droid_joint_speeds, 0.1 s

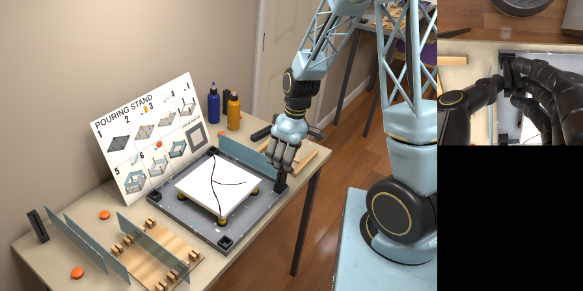R joints 40 17 -6 138 15 28 -131, 363 -277 129, 4 9 -100, 32 94 10, 18, tips 0 -19 176, 30 12 176, 0 23 179, -30 12 176. Torso joints 551. Base. Camera 251 622 897, 27 -73 -62, -94 -35 0

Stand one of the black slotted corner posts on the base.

[0.02, 0.05, 0.02, 0.02, 0.03, -0.07, -0.03, 0.98, 0.000, 0.000, 0.000, 0.000, 0.000, 0.000, 0.000, 0.009, 0.000, 0.000, 0.000, 0.000, 0.000, 0.000, 0.000, 0.00]
